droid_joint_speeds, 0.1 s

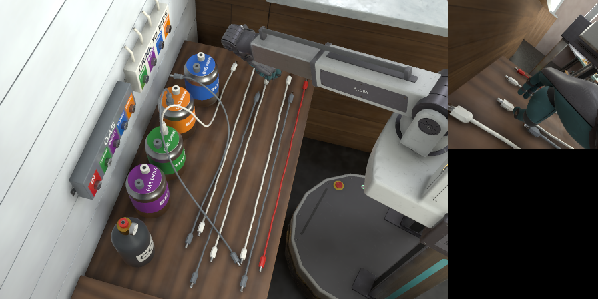R joints 6 73 204 -20 -109 159, 594 -132 821, -3 -11 -99, -96 -29 6, 27, tips 15 27 122, 24 69 123, 6 69 123, -8 32 78, -18 32 70. Torso joints 709. Base. Camera 168 864 2155, 26 -42 -87, -85 -53 0

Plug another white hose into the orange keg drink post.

[0.02, -0.03, 0.010, 0.01, 0.02, 0.03, 0.71, 0.000, 0.000, 0.000, 0.000, 0.000, 0.000, 0.000, 0.000, 0.000, 0.000, 0.000, 0.000, 0.000, 0.000, 0.000, -0.001, 0.000, 0.000, 0.00]
